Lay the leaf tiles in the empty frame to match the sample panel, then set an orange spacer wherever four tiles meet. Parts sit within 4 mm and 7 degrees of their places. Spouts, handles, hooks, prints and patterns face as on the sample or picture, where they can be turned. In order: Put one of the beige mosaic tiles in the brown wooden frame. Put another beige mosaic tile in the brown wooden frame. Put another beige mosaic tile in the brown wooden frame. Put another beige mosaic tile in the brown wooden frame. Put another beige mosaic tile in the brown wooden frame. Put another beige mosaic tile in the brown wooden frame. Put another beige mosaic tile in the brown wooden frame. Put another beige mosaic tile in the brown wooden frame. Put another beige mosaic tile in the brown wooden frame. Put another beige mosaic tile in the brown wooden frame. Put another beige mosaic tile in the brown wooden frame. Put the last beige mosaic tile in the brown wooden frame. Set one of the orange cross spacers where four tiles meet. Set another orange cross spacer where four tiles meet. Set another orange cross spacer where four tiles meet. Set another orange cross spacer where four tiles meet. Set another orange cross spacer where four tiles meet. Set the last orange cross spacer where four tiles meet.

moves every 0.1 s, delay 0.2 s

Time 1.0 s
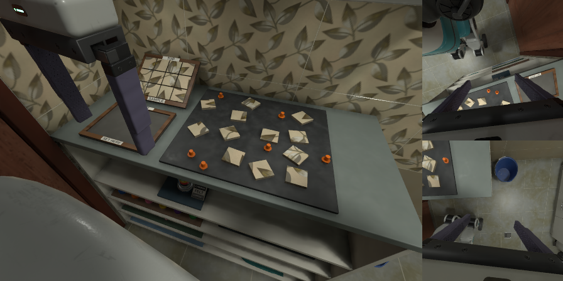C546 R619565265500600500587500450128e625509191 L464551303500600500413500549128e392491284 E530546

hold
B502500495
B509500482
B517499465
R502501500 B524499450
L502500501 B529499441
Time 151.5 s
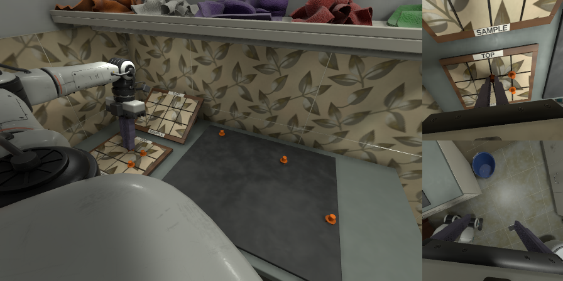C538 R622567209500600500556500417128e595512140 L427612382490597478590499456012e406537327 E556538

L500501500
L500503500500499500520
L500502500
hold
L500499500
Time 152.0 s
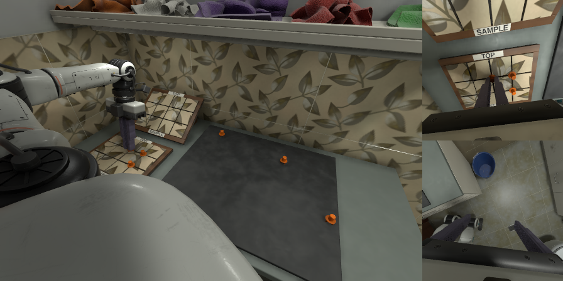C538 R622567209500600500556500417128e595512140 L427613382490597478590499457012e406537327 E556538

hold
hold
hold
hold
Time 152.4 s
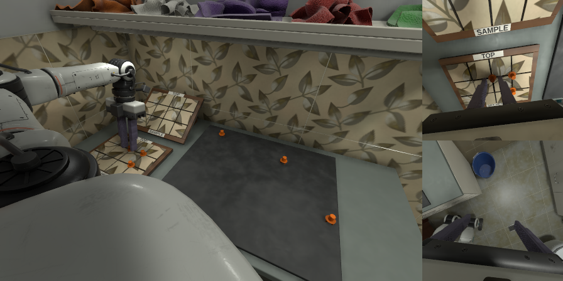C538 R622567208500600500556500417128e595512139 L427613382490597478590499457032e406537327 E556538

hold
L500492500
L500485500500501500500e499503500
L504483499500503501500
L509484499500505500500
L517489498499510500500
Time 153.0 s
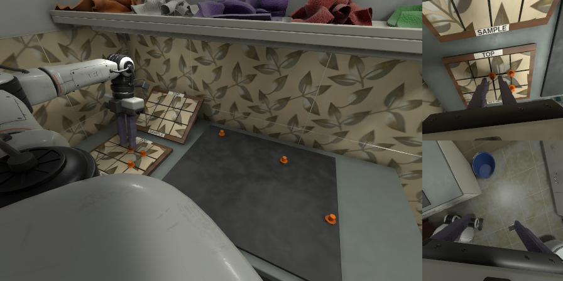C538 R622567209500600500556500417128e595513140 L427608382490597478590499456032e406538327 E556538

L526494498499515500500
L530498498500517500500
L531500499500518500500
L532500500500518500500
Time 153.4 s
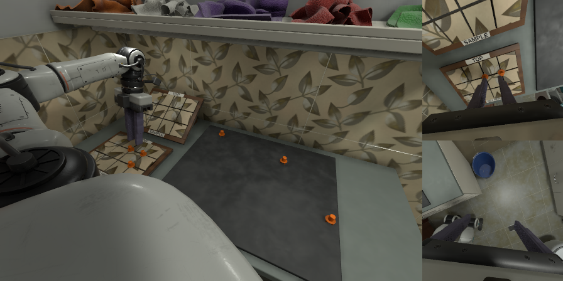C538 R622568208500600500556500417128e595513139 L436604381486597480581499441032e408538329 E556538

L533500502500518500500
L532500503500518500500
L532500504500518500500
L532500505500518500500
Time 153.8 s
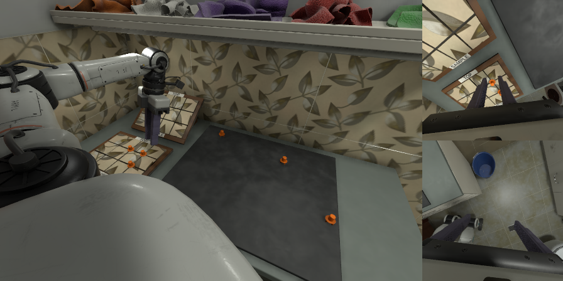C538 R622568208500600500556500417128e595513140 L451604381481597485561500421032e413538334 E556538

L532500506500518500500
L532500508500519500500
L532501509500519500500
L531501510500518499500
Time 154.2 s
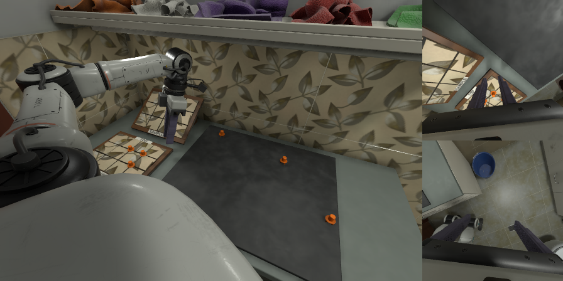C538 R622568209500600500556500417128e595513140 L465604384477597491536500407032e422539341 E556538

L531500511500518499500
L531500513500518500500
L531500514500518500500e526500511
L530500515501518500500e525498509
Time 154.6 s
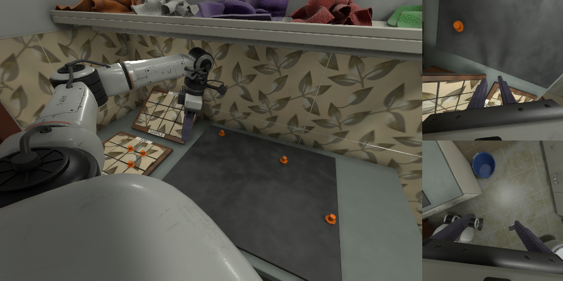C538 R622568209500600500556500417128e595513140 L479604389476597498508500400032e433541347 E556538

L530499516501518500500
L529500517500519500500
L529501518500519499500
L528502519501518499500
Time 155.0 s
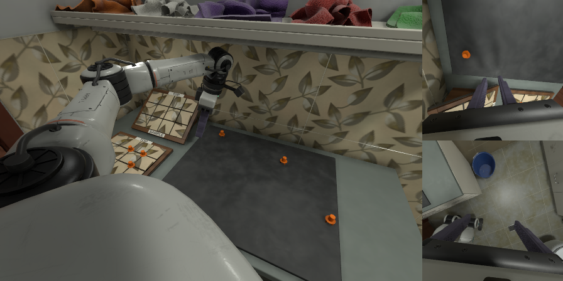C538 R622568208500600500556500417128e595513139 L493604396475597505480499402032e445541351 E556538

L528504520501518500500
L526505520501518500500
L523505518501516499500
L516506513500511500500
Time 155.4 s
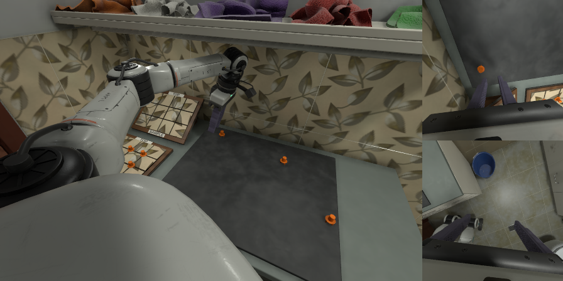C538 R622568208500600500556500417128e595513139 L505606404478597511453499412032e457542353 E556538

L510507508500507500500
L505505504
hold
L500500500
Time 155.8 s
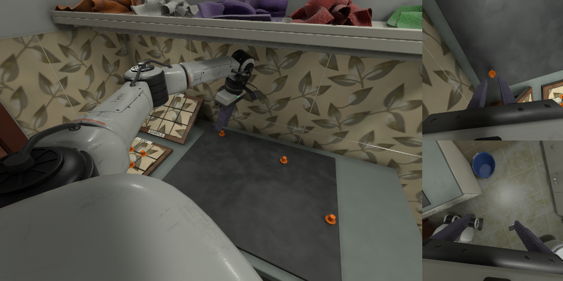C538 R622568208500600500556500417128e595513139 L511608410480597514440500420032e465543353 E556538

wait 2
L500505499
L500510498
L500511498
L500508499
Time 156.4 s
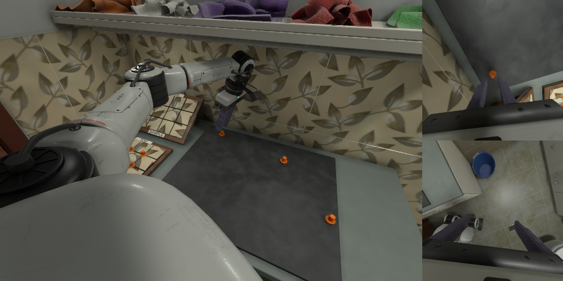C538 R622568209500600500556500417128e595513139 L512609410481597515440500420032e465544353 E556538

L500505500
L500503500500500500476
L500502500
hold
